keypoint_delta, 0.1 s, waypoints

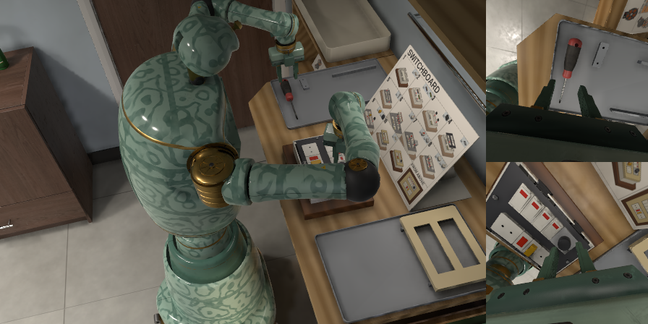R 169 1114 987, 0 100 0, 94 0 -33, 34. L 31 1132 1412, 0 100 0, 98 0 19, 44. Base. Camera 1242, -8 74 67, 99 11 0

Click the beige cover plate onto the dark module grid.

R506490493502501499501500499 L500500499501499502501500503 B500500500
